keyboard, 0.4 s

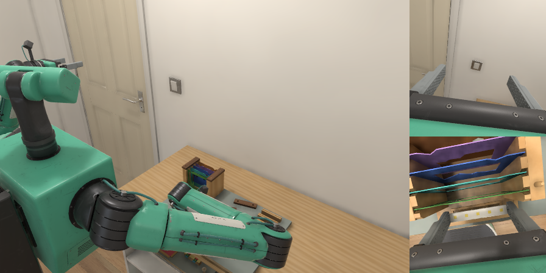R -45 926 891, 22 95 21, 78 -5 -62, 99. L -545 383 1257, 58 7 81, 81 -5 -58, 110. Base. Camera 1009, -1 50 86, 100 1 0

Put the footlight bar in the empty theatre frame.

R> a1 f12 x11
